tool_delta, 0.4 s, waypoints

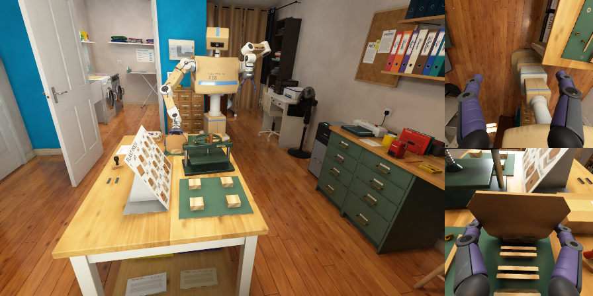R -286 587 1323, 13 50 -86, -99 1 -15, 126, tips 0 -73 147, 0 69 146. L 206 281 1707, 0 100 0, -94 0 -34, 126, tips 0 75 146, 0 -74 147. Base. Camera 1464, 2 41 91, 100 -5 0

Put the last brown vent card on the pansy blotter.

R524517460504490486485t500513504i500482503 L500500500500500500500 B500499500
